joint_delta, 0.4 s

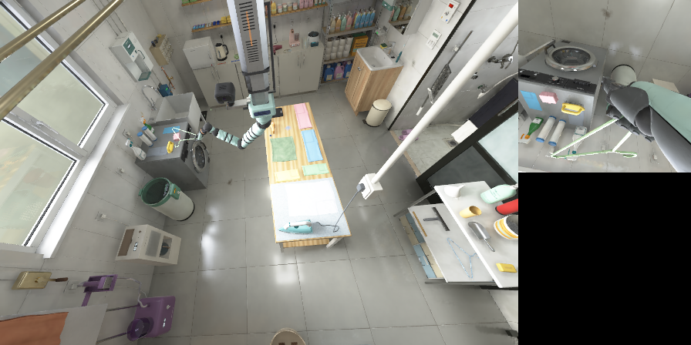R joints 16 34 98 0 -78 -166, 678 -216 1227, 91 -41 -1, 7 18 -98, 0, tips 55 100 78, 22 54 76, 5 52 80, -12 52 76, -29 49 70. Torso joints 403. Base. Camera -28 1036 2382, 8 -53 -84, -99 6 -14

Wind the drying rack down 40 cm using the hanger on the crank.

R442529481448495543500i500500500m500500500r500500500l500500500 B500500500
